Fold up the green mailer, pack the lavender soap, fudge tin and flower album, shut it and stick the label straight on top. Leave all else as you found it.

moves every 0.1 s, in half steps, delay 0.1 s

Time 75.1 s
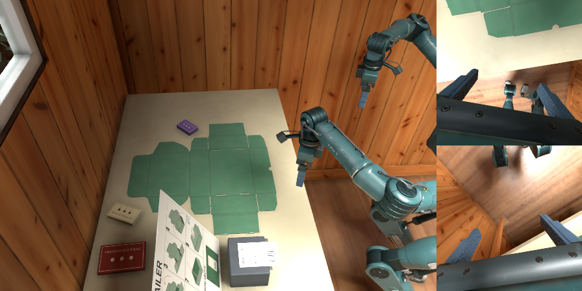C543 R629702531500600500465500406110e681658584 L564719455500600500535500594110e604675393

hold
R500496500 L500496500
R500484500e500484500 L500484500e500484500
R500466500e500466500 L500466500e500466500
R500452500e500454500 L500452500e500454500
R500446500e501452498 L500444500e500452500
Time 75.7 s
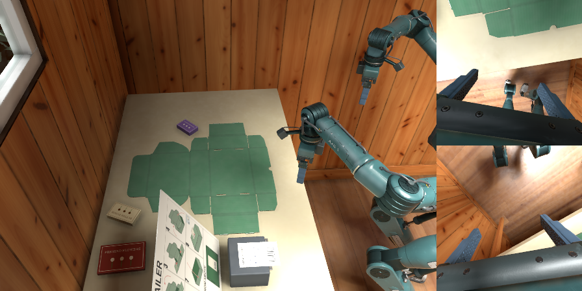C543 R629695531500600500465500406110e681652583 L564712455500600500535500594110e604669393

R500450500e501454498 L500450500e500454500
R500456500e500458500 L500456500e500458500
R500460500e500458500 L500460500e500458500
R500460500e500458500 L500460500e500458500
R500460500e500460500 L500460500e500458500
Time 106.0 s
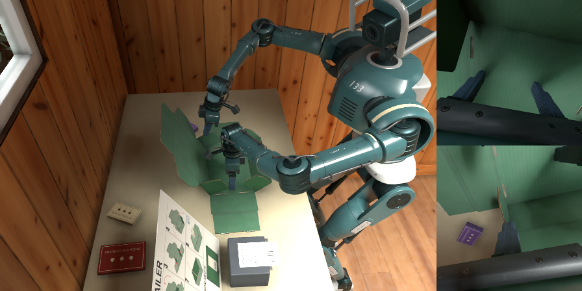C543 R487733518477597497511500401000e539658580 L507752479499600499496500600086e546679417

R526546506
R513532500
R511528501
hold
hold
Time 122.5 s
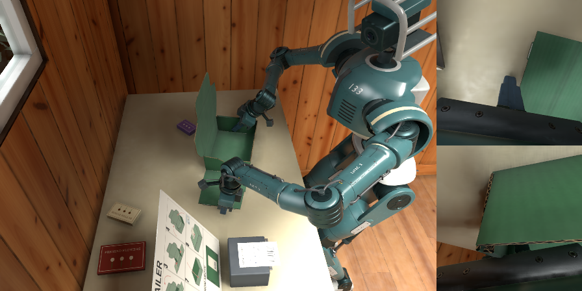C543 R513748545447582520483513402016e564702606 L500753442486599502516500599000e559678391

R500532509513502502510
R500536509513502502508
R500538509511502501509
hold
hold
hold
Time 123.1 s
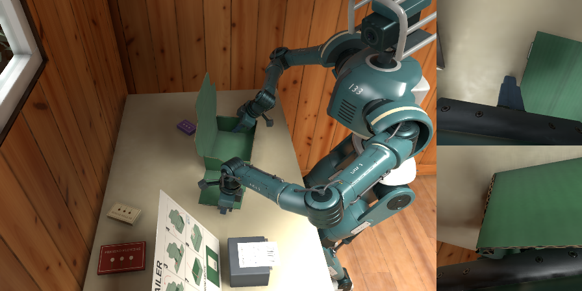C543 R513749546448583522483515403026e564702605 L500753442486599502516500599000e559678391

hold
R498534508505500507500
R499534506505500507503
hold
hold
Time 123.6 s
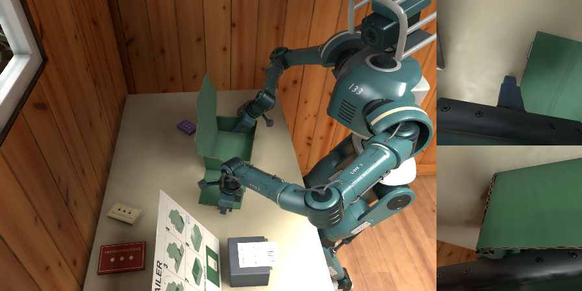C543 R513749546448583522483516403029e564702605 L500753442486599502516500599000e559678391

hold
hold
L502508514501502498500e491494509
L502504526501506498500e490494511
L502502528505506498500
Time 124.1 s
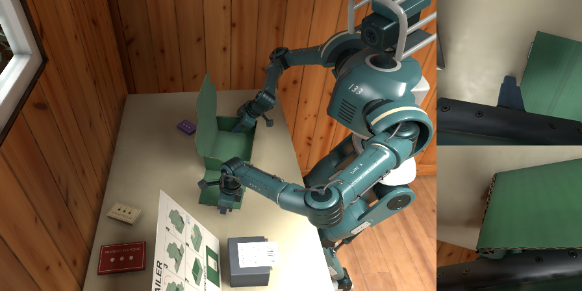C543 R513749546448583522483516403029e564702605 L500753442486599502516500599000e559678391

L500500518513504497500
L498496508530500493500
R498534508 L501490507547500491500
L501488512565500488500
L503488517577502486500
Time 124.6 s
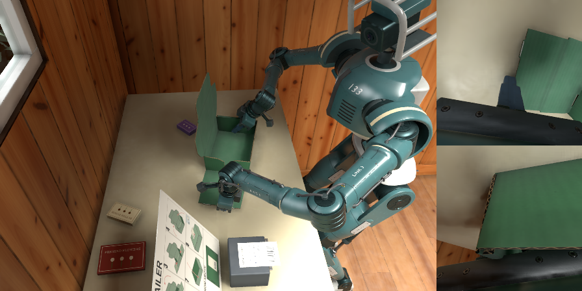C543 R513749546448583522484516403029e564702605 L500751445491596527518475595000e565682386

L502488526579502486500
L503484533569500488500
L502470544542500492500
L500458556e490494506
L502456575
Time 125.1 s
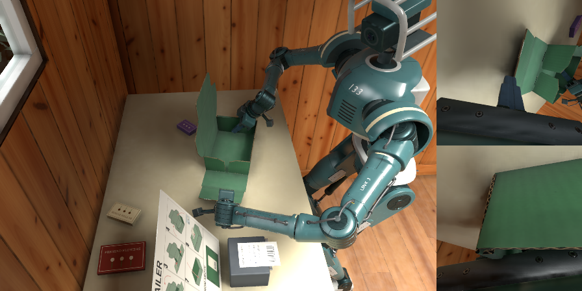C543 R513749546448583522484516403029e564702605 L500747448498571571513430570000e570691385

L503472578
L496504543
L490540515503502499500
L487562500
L490556511
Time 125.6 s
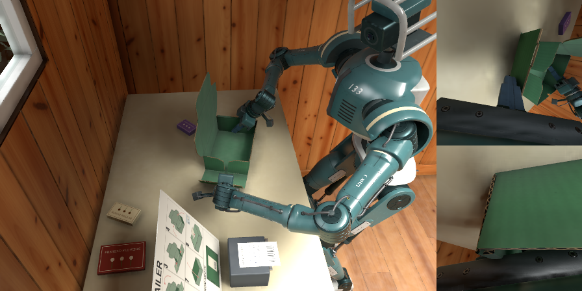C543 R513749546448583522484516403029e564702605 L500746459500569572513428569000e566692389

L495520522
L501480530
L502452535497500501500e492470494
L506444541496500500540
L506446550494502499540
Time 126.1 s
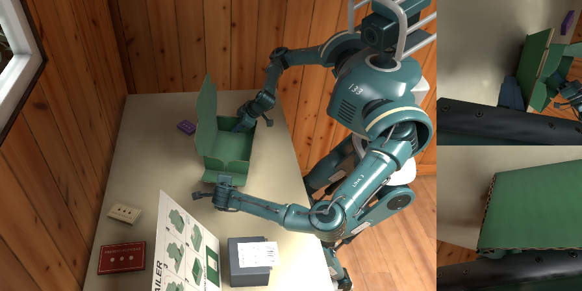C543 R513749546448583522484516403029e564702605 L500744466499570572514429569000e564690390

L508454558490504497540
L509468561491504495540
L508476554494504495540
L505478543496504495540
L504480536496504495533
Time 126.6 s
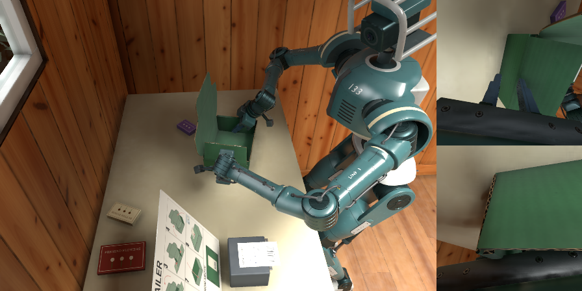C543 R513749546448583522484516403029e564702605 L503733479503574567514433573039e557684395

L501486532494504495500
L502492528494504495500
L501498521497504496500
L501504516500504496500e491496513
L498510508500504496500
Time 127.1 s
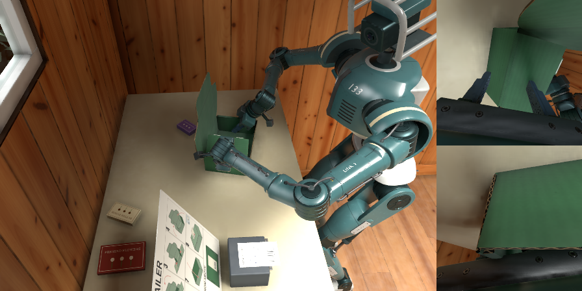C543 R513749546448583522484516403029e564702605 L504730486508577564514436575067e554682400

L496510503498504495500
L497510501
hold
hold
L496508498
